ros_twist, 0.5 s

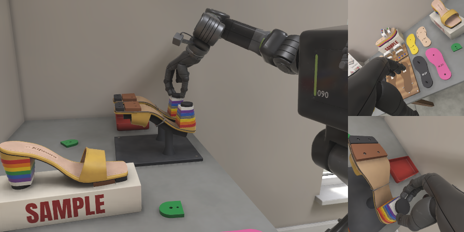R 391 -335 166, 1 -2 -100, 40 -92 2, 30, tips 14 24 125, 24 69 125, 7 70 126, -10 40 66, -22 39 60. L 326 265 315, 0 0 -100, -100 0 0, 96, tips 15 12 123, 21 -106 124, 4 -106 125, -13 -107 122, -28 -104 102. Base. Camera 708 535 343, -32 -91 -27, -94 33 1

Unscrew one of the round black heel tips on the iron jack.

right_twist: {linear: {x: -0.002, y: 0.000, z: -0.001}, angular: {x: 0.00, y: 0.00, z: 1.85}}
right_gripper: {position: 0.013}
right_thumb: {thumb_x: 0.003, thumb_y: 0.022, thumb_z: -0.006}
right_index: {index_x: -0.001, index_y: -0.005, index_z: -0.002}
right_middle: {middle_x: 0.000, middle_y: -0.013, middle_z: -0.004}
right_ring: {ring_x: 0.000, ring_y: 0.002, ring_z: -0.007}
right_little: {little_x: 0.003, little_y: 0.000, little_z: -0.009}
left_twist: {linear: {x: -0.003, y: -0.002, z: 0.001}, angular: {x: 0.00, y: 0.00, z: 0.00}}
left_gripper: {position: 0.096}
left_thumb: {thumb_x: 0.000, thumb_y: 0.000, thumb_z: 0.000}
left_index: {index_x: 0.000, index_y: 0.000, index_z: 0.000}
left_middle: {middle_x: 0.000, middle_y: 0.000, middle_z: 0.000}
left_ring: {ring_x: 0.000, ring_y: 0.000, ring_z: 0.000}
left_little: {little_x: 0.000, little_y: 0.000, little_z: 0.000}
cmd_vel: {linear: {x: 0.000, y: 0.000}, angular: {z: 0.000}}
